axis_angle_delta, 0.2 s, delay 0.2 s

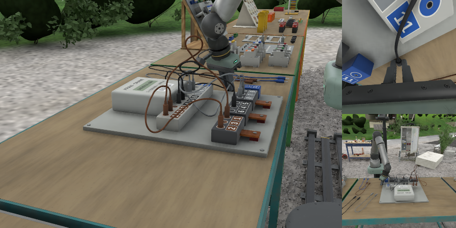R 439 140 827, -18 -32 -93, 87 -49 0, 12. Base. Camera 195 1307 1170, 34 -87 -35, -93 -36 -1

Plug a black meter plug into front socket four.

position: 0.0 -0.1 5.1; rotation: -0.06 -0.96 -0.28 0.8; gripper: 0.0
base: 0.0 0.0 0.0
